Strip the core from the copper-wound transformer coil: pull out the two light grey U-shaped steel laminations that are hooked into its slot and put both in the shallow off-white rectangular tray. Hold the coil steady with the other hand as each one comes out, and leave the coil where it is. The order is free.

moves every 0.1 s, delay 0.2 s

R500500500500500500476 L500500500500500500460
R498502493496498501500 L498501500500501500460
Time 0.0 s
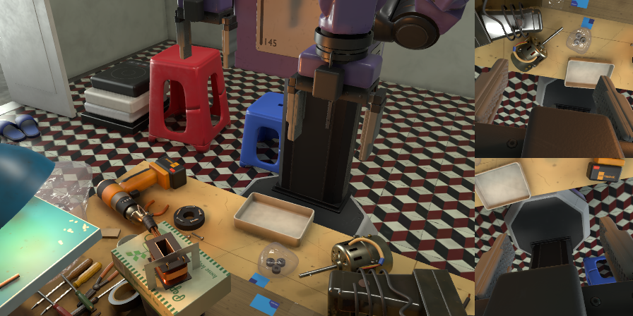C532 R486571455500600500414500552094e435506521 L534575379500600500414500552094e603499423

R495506483490495504500 L494503499500502500460
R491509474485493506500 L490506498499503500462
R490510470482491507500 L487507497499503501500
R490510469481491506500 L484509497499504501500
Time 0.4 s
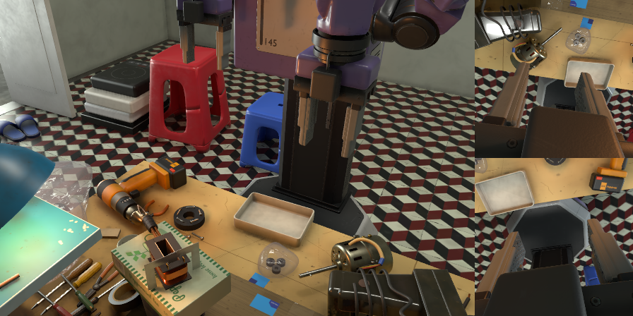C532 R485572451497600493413501548070e435507521 L533576379500600500415500553037e602500422

R491509469481491506500 L481510496499505501500
R491509469481491507500 L479512496499506501500
R490509469481491507500 L477512495499506502500
R491509469480491507500 L477513495499507502500
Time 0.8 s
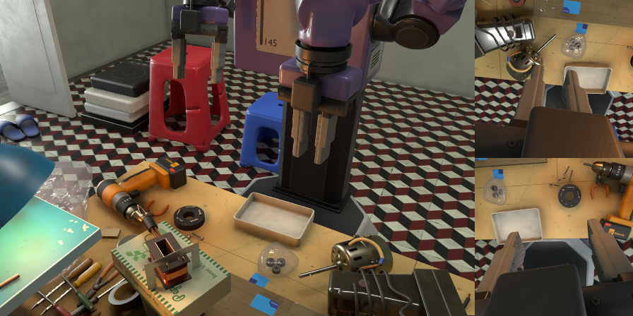C532 R482576440492595470407504538070e434508521 L527579378499600499418500558023e598501420

R491508469480491507500 L477513495498507502500
R492508469480490507500 L476513495498507501500
R492508469481490507500 L476513496498507501500
R492508469481490506500 L476513495499506502500
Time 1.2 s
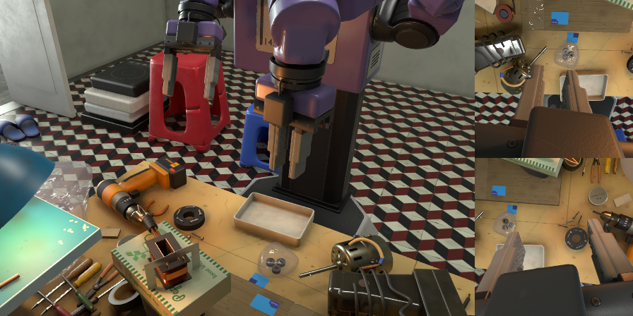C532 R478579428488584447403503526070e433510520 L518584376497600498423499564023e591504417

R492508469481490506500 L476513495499506502500
R492510467482489506500 L477513495499506502500e483514492
R491513464483487506500 L477513495498507501500e483515493
R490517460488484506500 L476513495498507502500
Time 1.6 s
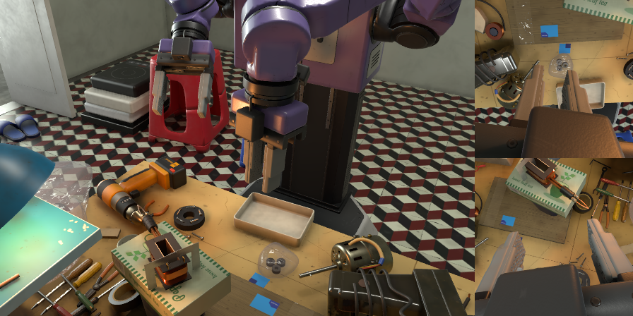C532 R475582417490568427401500513070e431514517 L509589374495600497429499570023e583508415

R489522458493482505500 L476513495498507502500
R490525460501481504500 L476513496499507502500
R492527465507481503500 L477513495499506501500
R495522473509483502500 L480511496499505501500
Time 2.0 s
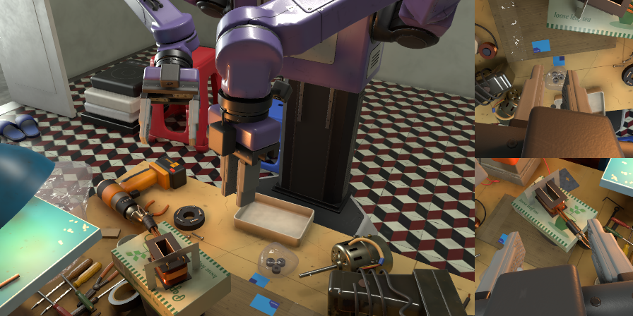C532 R472589402502558418400493493070e428522511 L501594372493600495436499576023e577514412

R498517481509487501500e539467470 L485508497499504501500
R500514488508491500500e567450463 L489506498499504501500
R496507488505494500500e587449460 L490505498499503501500
R492504486505494501500e589466461 L490506498499503501500
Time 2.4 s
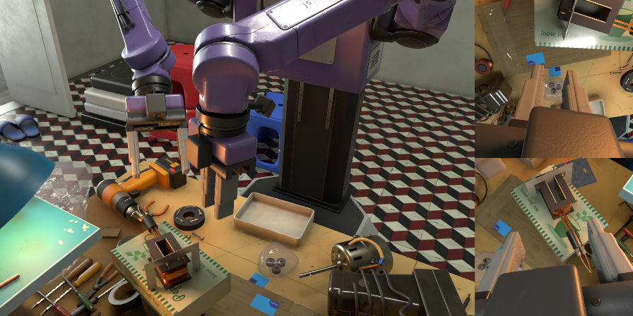C532 R470598393516567427404493473070e436517501 L494598371492600495441499580023e570519411

R491508482507491502500e575493461 L488506497499503501500
R493516481512487502500 L485508497499504501500
R494521479514485502500 L484508497499504501500
R495520480514485501500 L487508497499504501500
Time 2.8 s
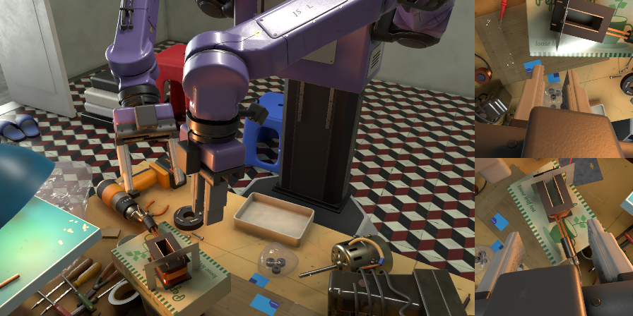C532 R468601387522573435407495463070e466504486 L490600370491599494444500583023e567522411

R497515487510490501500 L492504499
hold
L499499500
hold
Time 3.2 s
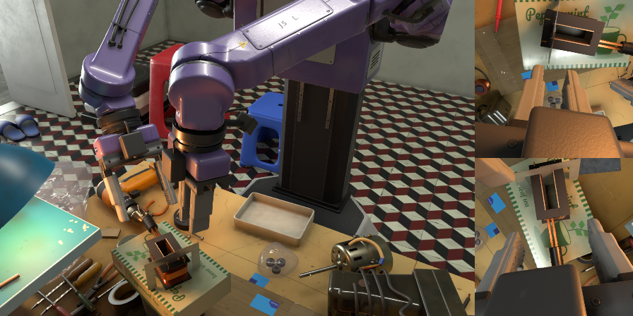C532 R466607381530582451415500448070e474515474 L485602369490599494448500585023e562526411

L500500500
R501501499 L500502500
R504507494e494506497 L501509498
R508515488e492515493 L502517496500501500500
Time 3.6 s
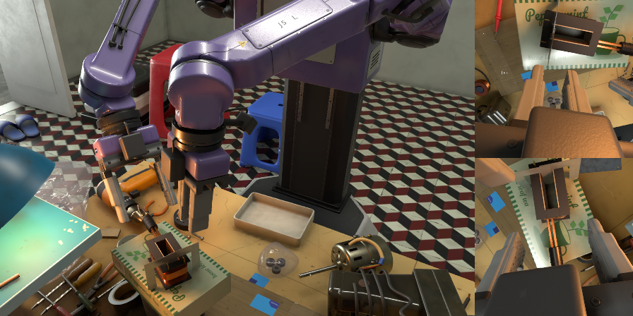C532 R466607381530582451415500448070e475516474 L485602369490599494448500585023e562526411

R510524482500501500500e490524490 L501526496
R511529480e494529488 L501531497500501500500
R510526483e495527489 L500527499
R508520487e496522492 L500521500
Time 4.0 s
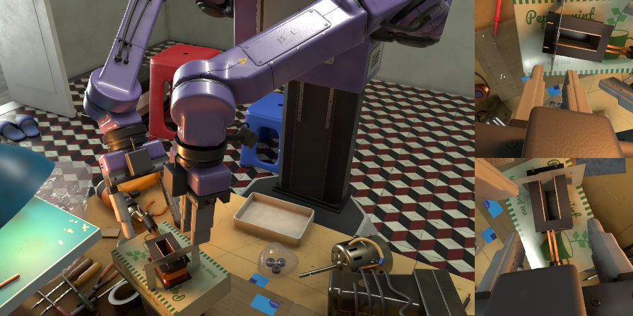C532 R469613376530582451415500448070e472521471 L486609368490599494448500586023e562529410

R505511493e496513496 L500512500
R502505497
hold
hold
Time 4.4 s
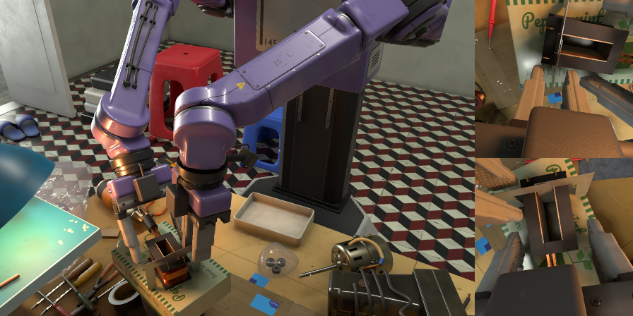C532 R472620372530582451414500448070e471530468 L486616368490599494448500586023e561533410

R500500500500500500460 L500499500500500500477
R500500500500500500460
R500500500500500500460
R500500501500500500490
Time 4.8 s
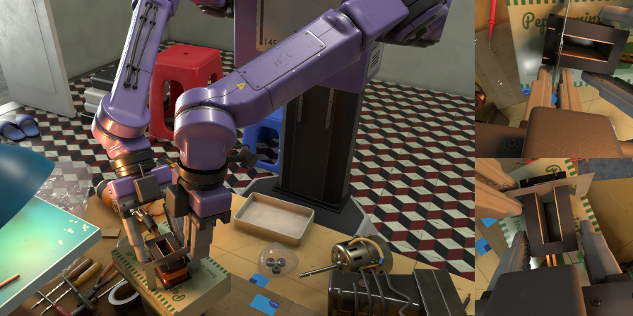C532 R472620372530582451414500449043e470530468 L486616368490599494448500586000e561533410

R500500500500500500490
R500500500500500500490
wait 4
L500496500
L500492500
L500486500
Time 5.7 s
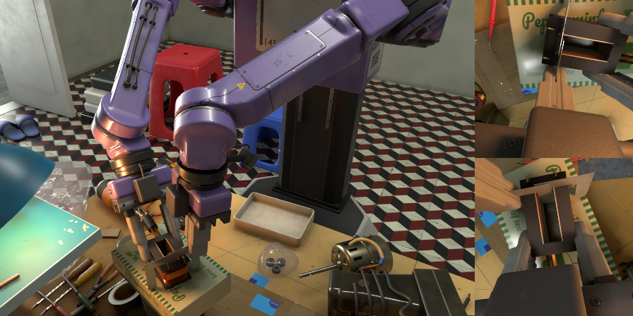C532 R472620372530582451414500449043e470530468 L486616368490599494448500586000e561533410

L500481500
L500476501
L500473501
L500471500
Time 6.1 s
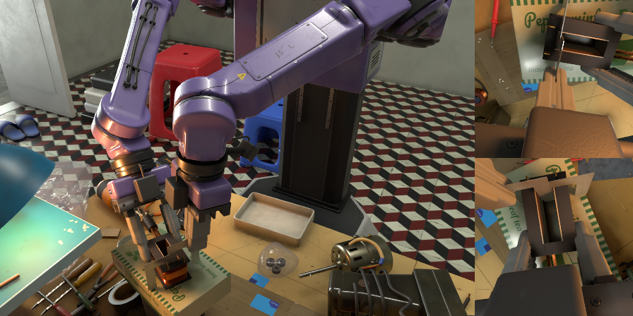C532 R472620372530582451414500449043e470530468 L486612368490599494449500586000e561531410

L500473500
L500482500
hold
hold
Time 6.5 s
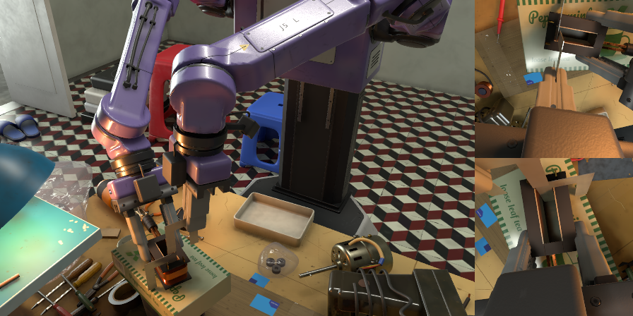C532 R472620372530582451414500449043e470530468 L486602368490599494449500586000e562526411

hold
L510501509502498502500e516492495
L520502518504495504500e532484493
L531504530506492507500
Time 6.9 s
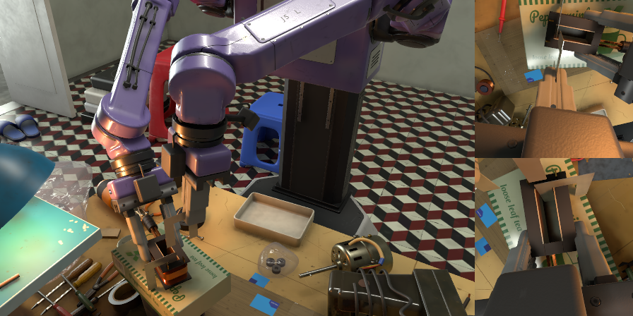C532 R472620372530582451414500449043e470530468 L486600368490599494448500586000e564525411

L536508539507490508500
L537513547509489509500
L534517551510489509500
L530522552510489509500e541490501
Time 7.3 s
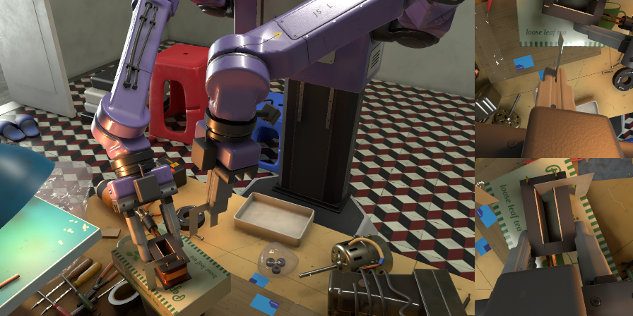C532 R472620372530582451414500449043e470530468 L497602379481598499440490580000e581516410

L526526552509489509500e532494501
L521530553509489509500e522496501
L516532553509489508500e509496502
L513534552509490508500
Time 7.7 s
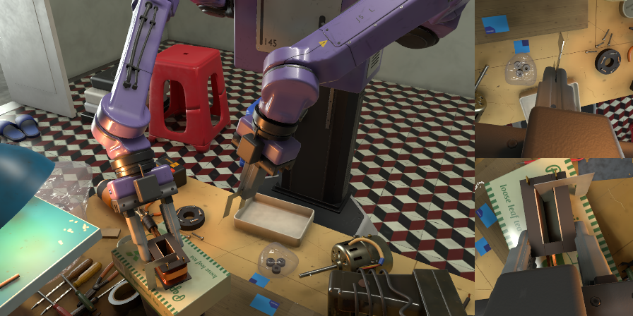C532 R472620372530582451414500449043e470530468 L506609396471595506433475570000e592513410

L511534551508490508500
L510535551508491508500
L510535552508490508500
L511535552508490508500
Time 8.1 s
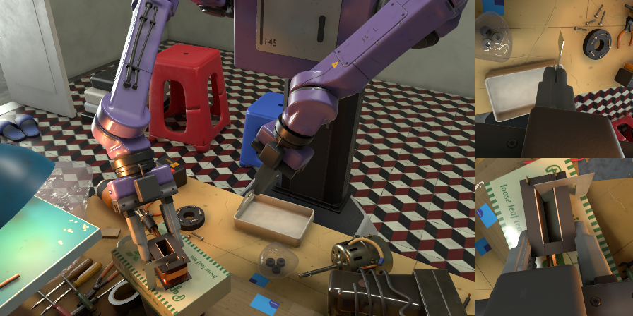C532 R472620372530582451414500449043e470530468 L511621415460591511428461557000e592511412

L511534550507490508500
L510530543506491507500
L508525535505493506500
L505515521503496504500
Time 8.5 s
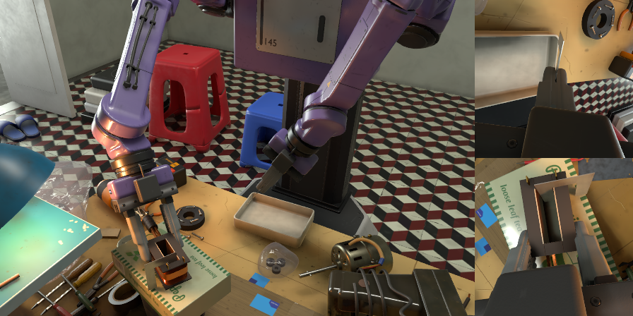C532 R472620372530582451414500449043e470530468 L515634434449585514426449543000e572509418

L502507510
L500501502
hold
hold
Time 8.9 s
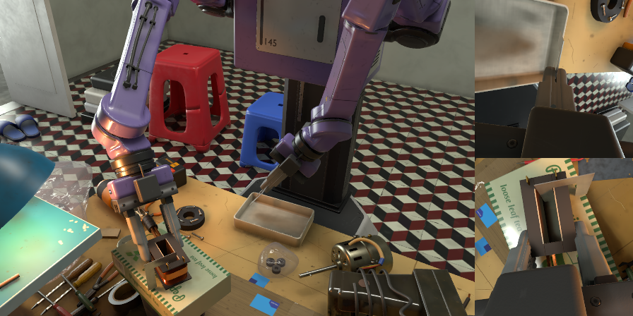C532 R472620372530582451414500449043e470530468 L517641443444582514426443536000e560515419

L500513501
L500526502
L500532502
L500528501
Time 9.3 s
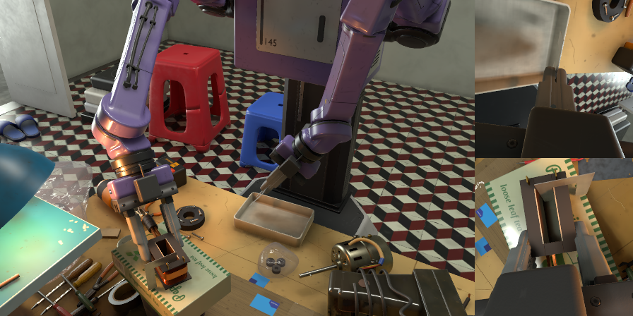C532 R472620372530582451414500449043e470530468 L517645444444582514426443536000e558519418

L500517501
hold
hold
hold
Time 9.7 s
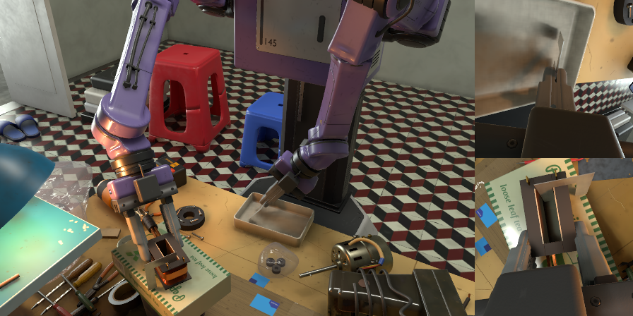C532 R472620372530582451414500449043e470530468 L517652444444582514426443536000e554526416

L500500500500499500523
hold
hold
hold
hold
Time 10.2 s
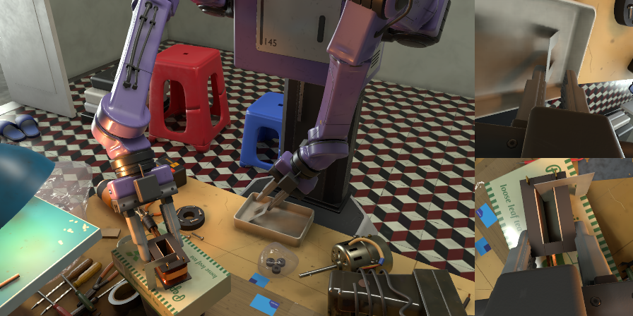C532 R472620372530582451414500449043e470530468 L517652444444582513426443536023e554526417

hold
L501498500
L507490498
L514479495
L519466489499501500500
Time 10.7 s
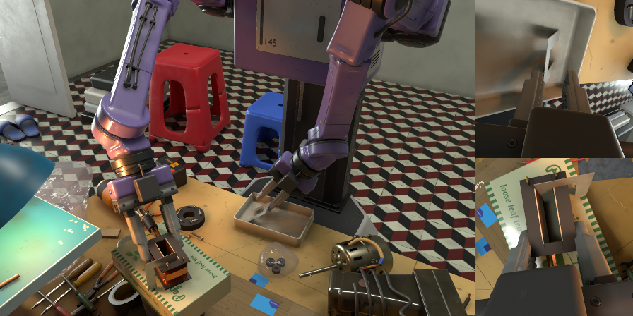C532 R472620372530582451414500449043e470530468 L517652444444582513426443536023e554526417

L518458482498502500500e542456504
L508457471496503498500
L496461461493504497500
L486464454491505497500
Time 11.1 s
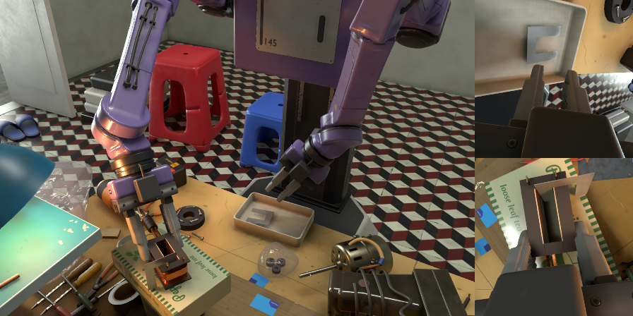C532 R472620372530582451414500449043e470530468 L524640439444582513426444538023e568511418

L482466452491506497500
L480466451491505497500
L481466451490505496500
L481466451490505496500
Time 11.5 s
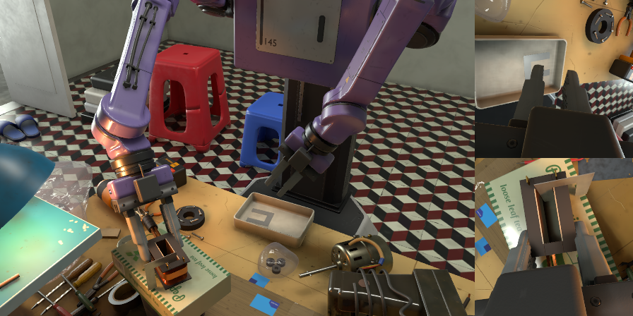C532 R472620372530582451414500449043e470530468 L520628425447585508427450547023e582504419

L481467451490505496500
L479468451491506496500
L477470452491506496500
L474472452491507496500
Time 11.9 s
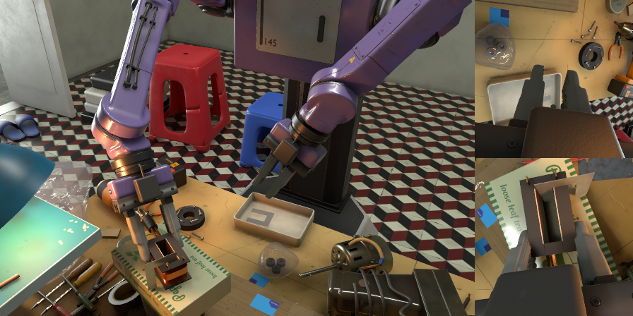C532 R472620372530582451414500449043e470530468 L513615407452588501428460557023e598508414

L471476453490507495500e483511491
L466480454490507495500
L462484456491508494500
L458488458491509494500
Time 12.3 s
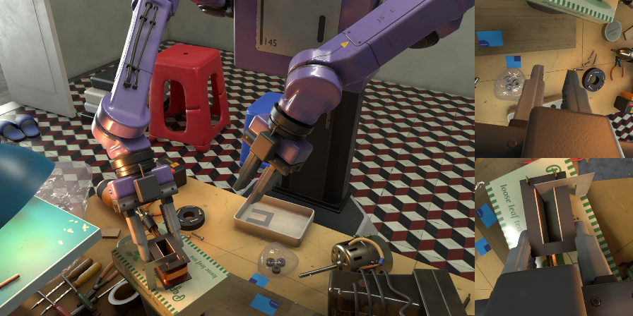C532 R472620372530582451414500449043e470530468 L504605389457590495432471567023e597512410

L456492460492509493500
L454496461491509493500
L452500463492509493500
L453507466492509493500
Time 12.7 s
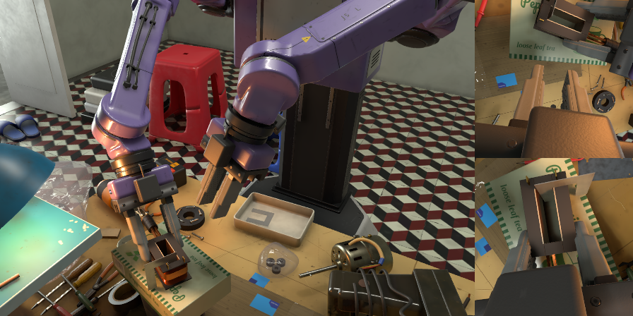C532 R472620372530582451414500449043e470530468 L489600373463592490438484577023e582519408

L457515470493509494500
L470526480494506496500
L483535490
L494534496
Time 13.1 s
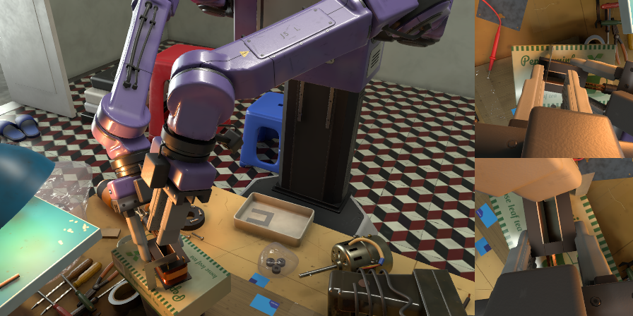C532 R472620372530582451414500449043e470530468 L473602360471595486446496584023e560533410

L498526498
L499514500499500500500
hold
hold
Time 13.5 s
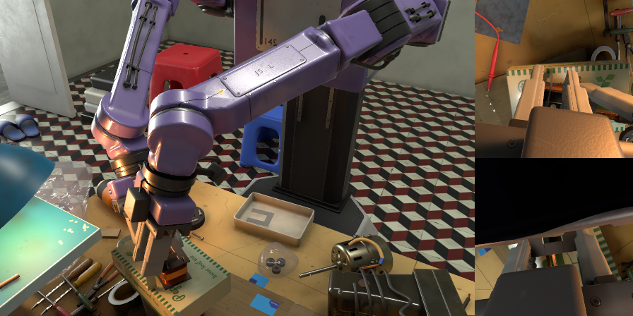C532 R472620372530582451414500449043e470530468 L469613357472595484448499586023e553544412

hold
L500500500500500500477
hold
hold
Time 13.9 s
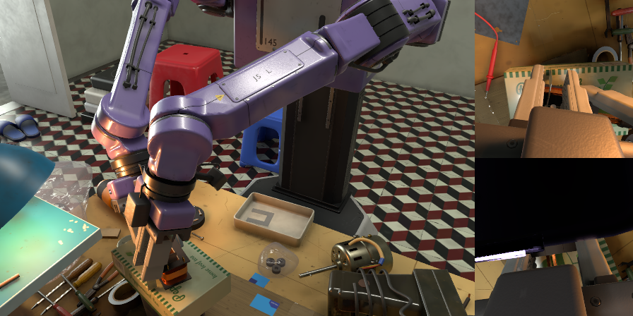C532 R472620372530582451414500449043e470530468 L469615357472595483448500586014e552544412

hold
hold
hold
L500496500
L500492500e503498499
